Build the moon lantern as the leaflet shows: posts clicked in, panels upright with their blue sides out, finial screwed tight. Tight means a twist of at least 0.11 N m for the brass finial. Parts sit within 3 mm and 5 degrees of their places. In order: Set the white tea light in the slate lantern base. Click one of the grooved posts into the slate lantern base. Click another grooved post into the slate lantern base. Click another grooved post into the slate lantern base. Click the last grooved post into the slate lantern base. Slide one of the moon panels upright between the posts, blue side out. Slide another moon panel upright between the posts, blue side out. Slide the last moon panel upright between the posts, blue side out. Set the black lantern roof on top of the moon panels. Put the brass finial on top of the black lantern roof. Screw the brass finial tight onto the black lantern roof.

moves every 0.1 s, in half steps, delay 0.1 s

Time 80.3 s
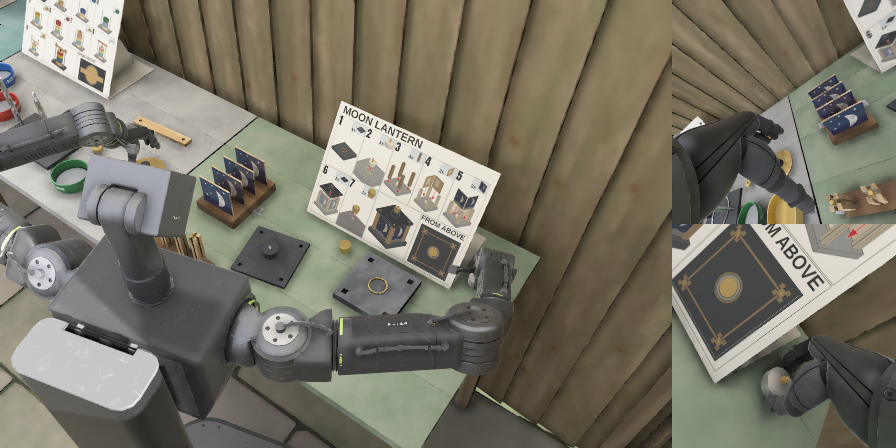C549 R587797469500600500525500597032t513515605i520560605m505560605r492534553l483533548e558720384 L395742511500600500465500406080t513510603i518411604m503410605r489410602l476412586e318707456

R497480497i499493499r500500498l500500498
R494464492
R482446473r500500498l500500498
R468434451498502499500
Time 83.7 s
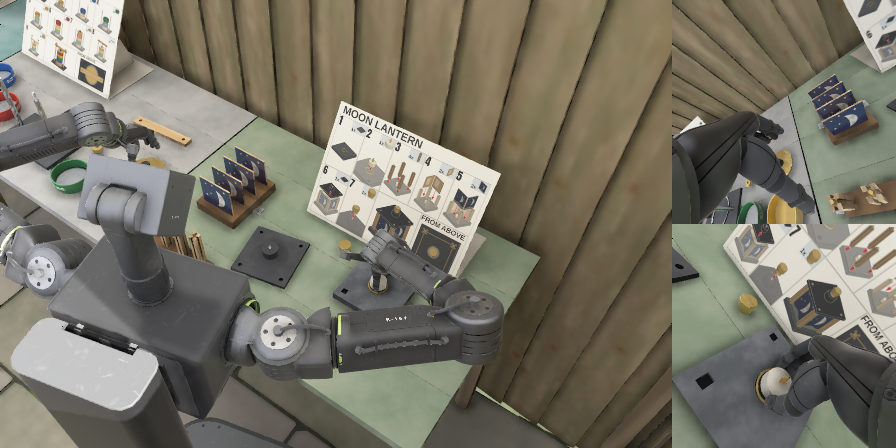C549 R528790463493599484534517593032t513515605i520560605m505560605r492534548l482534544e558715386 L395742511500600500465500406080t513510603i518411604m503410605r489410602l476412586e318707456

R497502495520500492500
R498504493522500493500
R498504493519500494500
R498504493514500496500m500496499r500501499l500501499
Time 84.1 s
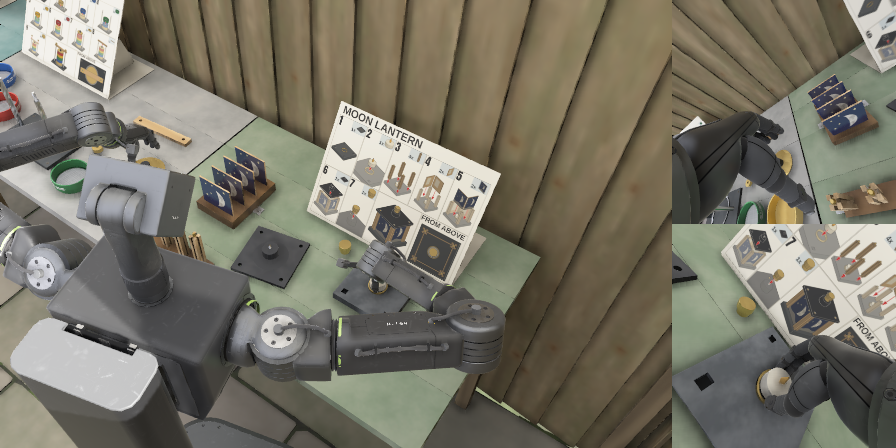C549 R528791462498600497534504594032t513515605i520560605m505559605r492534548l482534544e558718382 L395742511500600500465500406080t513510603i518411604m503410605r489410602l476412586e318707456

R498502493
hold
hold
R499500497
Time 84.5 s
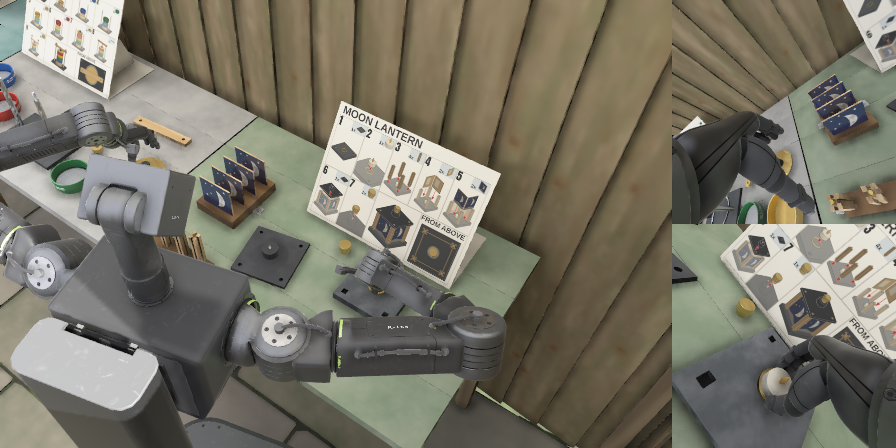C549 R528791462498600499534501594032t513515605i520560606m505560605r492535547l482535543e558718381 L395742511500600500465500406080t513510603i518411604m503410605r489410602l476412586e318707456

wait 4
Rt500507499i500496499m500498499
Rt500499500i500499500m500499500
Ri500501500m500501500
Rt500498500i500502500m500502500
Rt500498500i500502500m500503500
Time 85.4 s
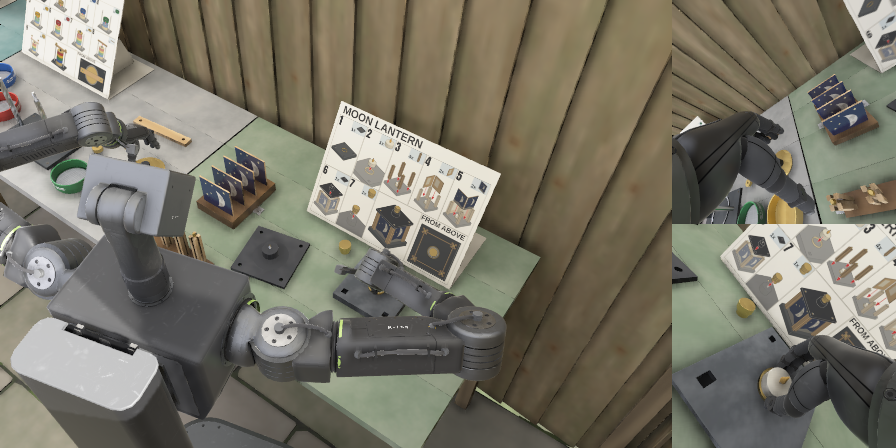C549 R528792462498600499534502594034t513514605i520561606m505560605r492535547l482535543e558718381 L395742511500600500465500406080t513510603i518411604m503410605r489410602l476412586e318707456

Rt500497500i500503500m500503500
Rt500496500i500507500m500509501r500499503l500500502
Rt500498500m500509501l500499503
Ri500504500r499501504l501498503
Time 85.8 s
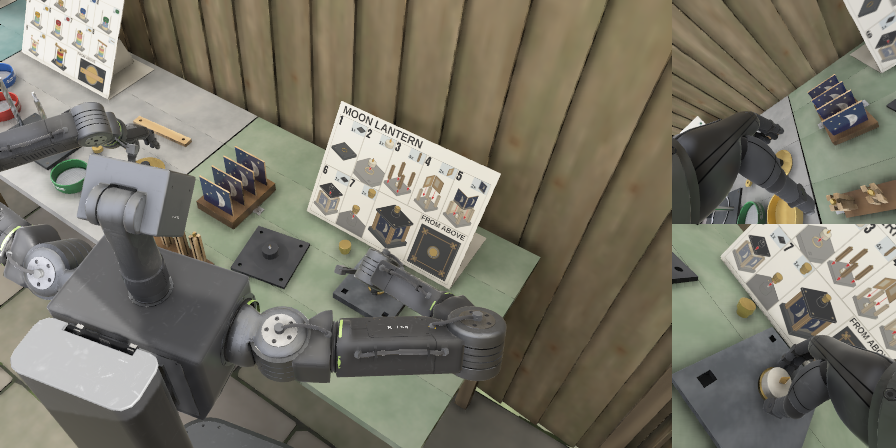C549 R528792462498600499534502594043t513510605i520567606m505566605r492534549l482534544e558718381 L395742511500600500465500406080t513510603i518411604m503410605r489410602l476412586e318707456

Rm500501500r500500505l500499504
R501492498t500499500
R501480498r500499503l500500503
R499466497t500499500i500501500m500501500
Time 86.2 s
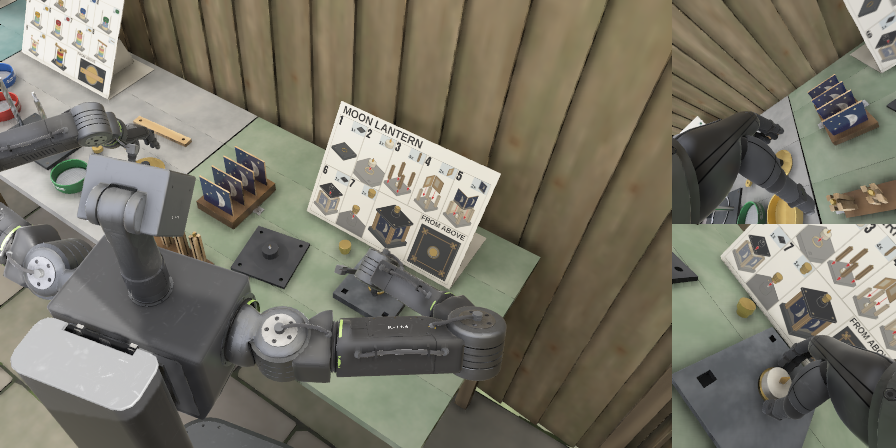C549 R528791462498600499534502594047t513510605i520569606m505570606r492534554l482533548e558718380 L395742511500600500465500406080t513510603i518411604m503410605r489410602l476412586e318707456

R499456497t500499500m500501500r500500501
R499454497t500499500i500502500r500500501
R500460500
R500472500
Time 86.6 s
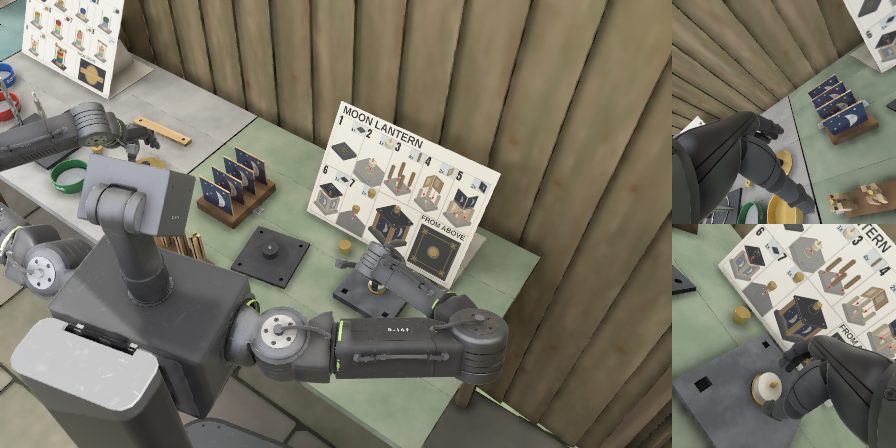C549 R528784462498600499534501594049t513509605i520570606m505570606r492534555l482533550e559716378 L395742511500600500465500406080t513510603i518411604m503410605r489410602l476412586e318707456

hold
R499494497
hold
hold
